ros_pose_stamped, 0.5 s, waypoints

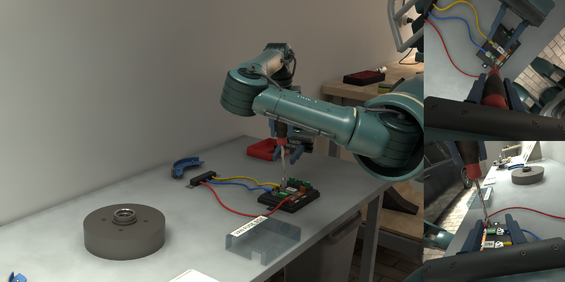R 437 -6 118, -18 94 -30, 98 19 0, 42. L 407 66 219, -4 -14 -99, -88 -46 10, 33. Base. Camera -339 1278 652, 60 -74 -31, -77 -64 2
right_pose: {position: {x: 0.4367, y: -0.0057, z: 0.1175}, orientation: {x: -0.514, y: -0.620, z: -0.377, w: 0.458}}
right_gripper: {position: 0.0417}
left_pose: {position: {x: 0.4073, y: 0.0660, z: 0.2186}, orientation: {x: 0.855, y: -0.513, z: 0.020, w: 0.068}}
left_gripper: {position: 0.0333}
base: {forward: 0.0000, left: 0.0000, turn_left: 0.000}

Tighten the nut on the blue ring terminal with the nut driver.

right_pose: {position: {x: 0.4367, y: -0.0057, z: 0.1179}, orientation: {x: -0.514, y: -0.620, z: -0.377, w: 0.458}}
left_pose: {position: {x: 0.4244, y: 0.0773, z: 0.2175}, orientation: {x: 0.994, y: -0.017, z: -0.023, w: 0.107}}
left_gripper: {position: 0.0001}
base: {forward: -0.0001, left: 0.0000, turn_left: 0.000}
